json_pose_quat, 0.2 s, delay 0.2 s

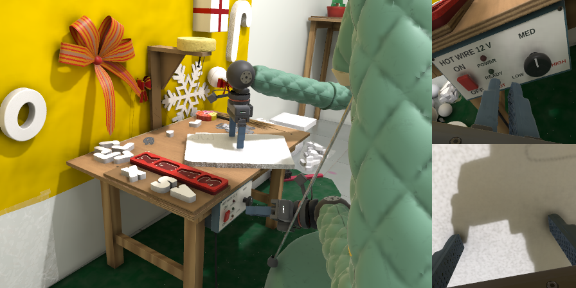R 511 -107 433, 0 0 -100, 75 -66 0, 99. L 313 93 336, 95 15 -28, -4 -82 -57, 12. Camera -75 787 827, 56 -75 -36, -79 -61 5
{"right": {"position": [0.511, -0.107, 0.433], "rotation": [0.001, -0.911, -0.412, 0.000], "gripper": 0.099}, "left": {"position": [0.313, 0.093, 0.336], "rotation": [0.230, -0.776, 0.187, -0.556], "gripper": 0.012}}

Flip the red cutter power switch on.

{"left": {"position": [0.318, 0.133, 0.338], "rotation": [0.076, -0.851, 0.030, -0.519], "gripper": 0.000}}
